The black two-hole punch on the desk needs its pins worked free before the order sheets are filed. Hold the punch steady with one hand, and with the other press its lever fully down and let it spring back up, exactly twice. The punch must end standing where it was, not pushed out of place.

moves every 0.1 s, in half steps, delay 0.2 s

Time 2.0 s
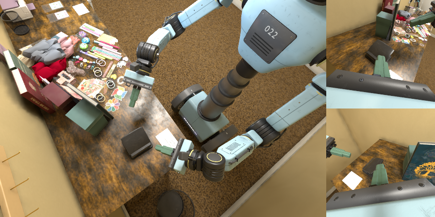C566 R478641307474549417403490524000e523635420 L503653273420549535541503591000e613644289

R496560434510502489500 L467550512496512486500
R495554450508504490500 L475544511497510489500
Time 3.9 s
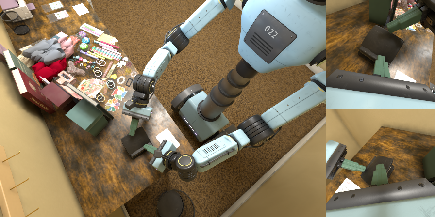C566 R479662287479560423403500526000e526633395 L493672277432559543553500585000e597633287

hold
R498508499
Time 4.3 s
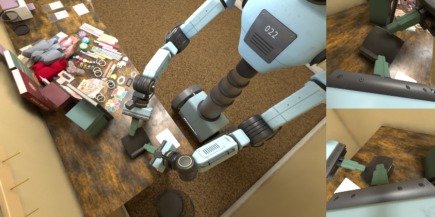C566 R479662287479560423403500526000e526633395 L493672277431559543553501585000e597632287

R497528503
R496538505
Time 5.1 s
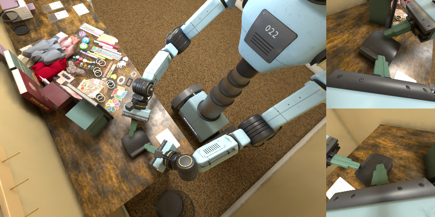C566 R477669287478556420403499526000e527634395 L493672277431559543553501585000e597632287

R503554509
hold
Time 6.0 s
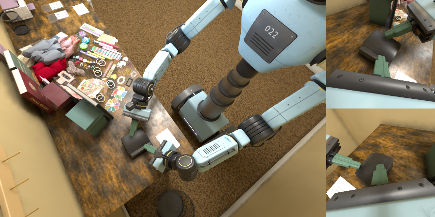C566 R478669287479557421403499526000e527634396 L493672277431558543553501585000e597633287

R501478498
R499482497
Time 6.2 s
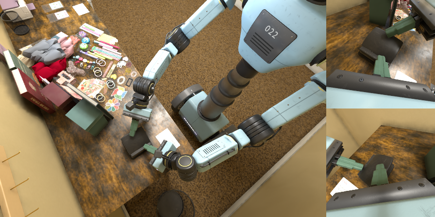C566 R479665287479559422403500526000e526634396 L493672277431558543553501585000e597633287

R498496499
R497514501
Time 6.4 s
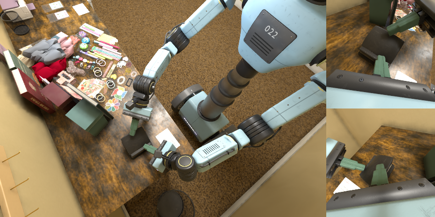C566 R479663287479559422403500526000e526633396 L493672277431558543553500585000e597633287

R497528501
R497534501
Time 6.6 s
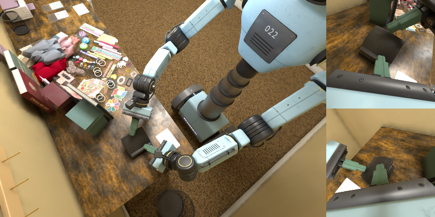C566 R479662286479560422403500526000e525633395 L493672277431558543553500585000e597633287

R497536503
R496544505
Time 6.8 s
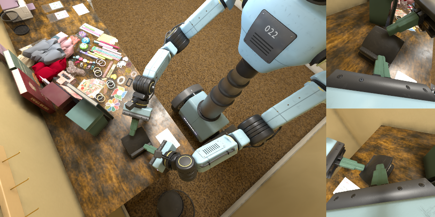C566 R479664287479560423403500526000e526633395 L493672277431558543553500585000e597633287

R496546507
R497550510
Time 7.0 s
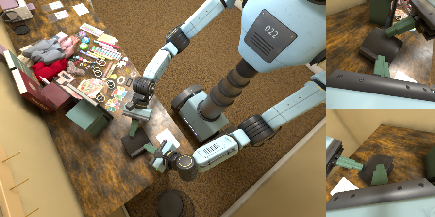C566 R479666287479559422403500526000e526633395 L493672277431558543553501585000e597633287

R499550510
R501552511
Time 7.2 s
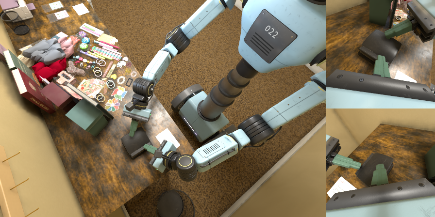C566 R478669287479558421403499526000e526634395 L493672277431559543553501585000e597633287

R501554511
R503554509
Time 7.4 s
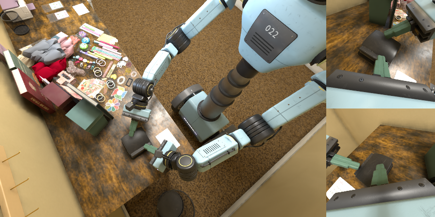C566 R477669287478556420403499526000e527634396 L493672277431559543553501585000e597632287

hold
hold
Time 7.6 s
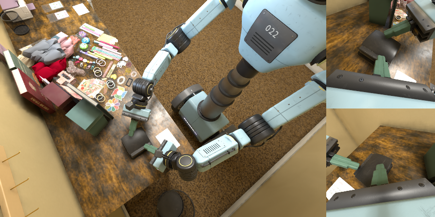C566 R477669287478555420403499526000e527634396 L493672277431559543553501585000e597632287

R506544506
R507532504
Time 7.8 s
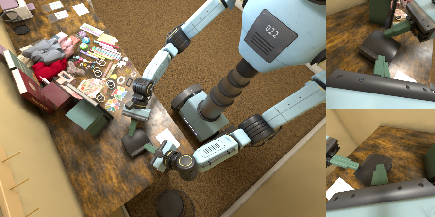C566 R477669287478555419403499526000e527634396 L493672277431559543553501585000e597633287

R508512501
R508492496
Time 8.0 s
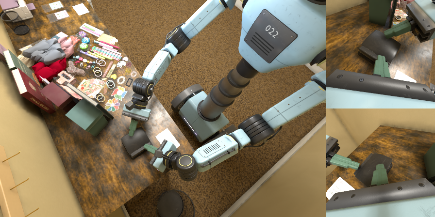C566 R477669287478556420403499526000e527634396 L493672277431559543553501585000e597633287

R506474496
R503466497
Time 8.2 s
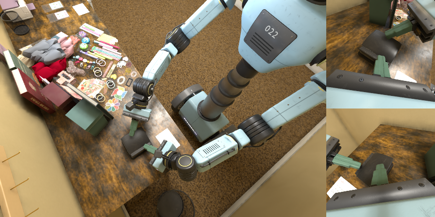C566 R478668287479558421403499526000e526634396 L493672277431558543553501585000e597633287

R500460500
R499454502501500498540e496494501 L504514501
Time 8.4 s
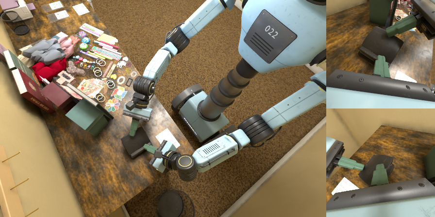C566 R479665287479559422403500526000e526633396 L493672277431558543553501585000e597633287

R503456509501500498540 L504500501
R506458515500500500540 L506482500499500497540
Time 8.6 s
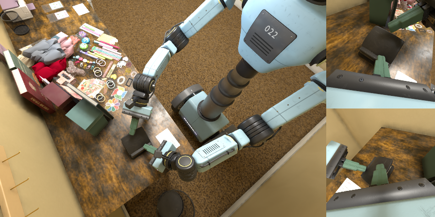C566 R479659287479560422403500526000e525632396 L493672277431558543553500585000e597633287

R505460523500500500540 L508456496498500499540
R509464530500500500540 L515440492501500498540
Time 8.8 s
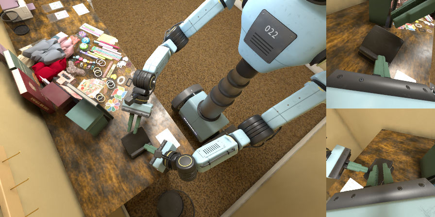C566 R479655288479560422403500526022e524632397 L493672277432559543553500585000e597633287

R510470535500500500540 L522440484501500498540
R510478535500500500540 L528444480500500500540
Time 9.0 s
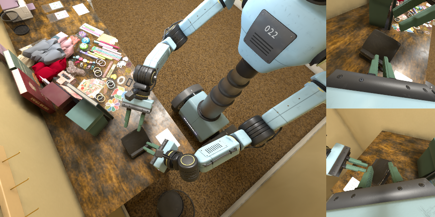C566 R480650291479560422403500526051e524632399 L494666276432560542553500585021e599634287

R509484530500500500538 L534448479500500500540
R507490523 L537456478500500500540
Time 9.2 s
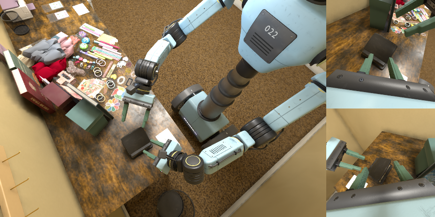C566 R481647295479560422403500526080e523633403 L497660274432560542553500585049e600634285

R503494516 L531470481500500500539
R501498509 L521482486
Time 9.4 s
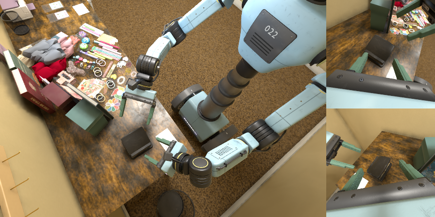C566 R482645298479559422404500526108e523633406 L501654272432560542553500585078e603635283

R501500503 L511492493
L503498499
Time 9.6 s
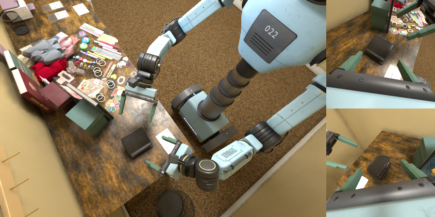C566 R482645300479560423404500526110e523634408 L504651270432560542553500585107e605636282

hold
R500500500
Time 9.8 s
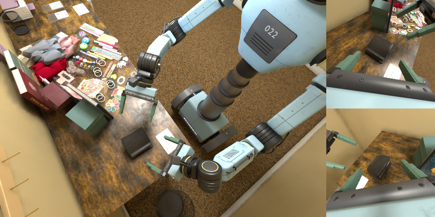C566 R482645300479560423403500526110e523634408 L505651269432560542553500585110e606636281

hold
hold
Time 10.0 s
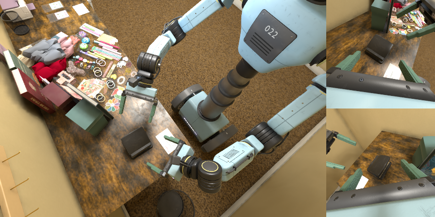C566 R482645300479560423403500526110e523634408 L505651270432560542553500585110e606636281

hold
hold
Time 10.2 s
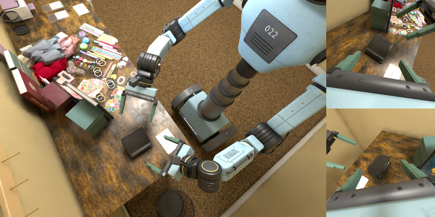C566 R482645300479560422403500526110e523634408 L505651270432560542553500585110e606636281

hold
hold
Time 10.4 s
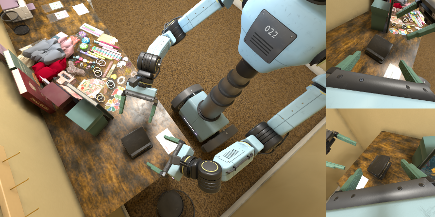C566 R482645300479560423403500526110e523634408 L505651270432560542553500585110e606636281

done
